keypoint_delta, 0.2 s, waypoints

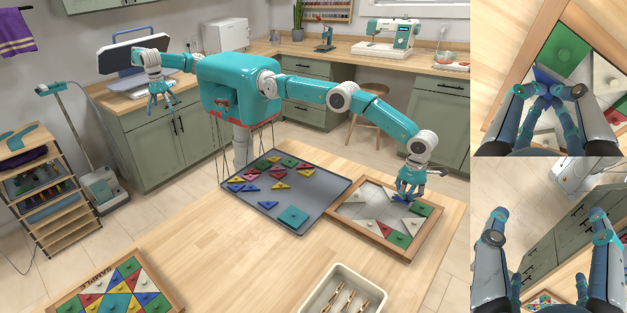R -365 469 1129, 0 100 0, 68 0 -73, 126, tips 0 -73 123, 72 0 123, 0 72 123, -72 0 123. L 538 710 719, 1 100 -2, 51 -3 -86, 10, tips 0 12 122, 12 0 122, 0 -12 123, -11 0 123. Base. Camera 766, -5 56 83, 100 10 0

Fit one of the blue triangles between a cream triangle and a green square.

R500500500 L498508496495501509505500492t500498499i496501498m500504498r504501498 B500500500
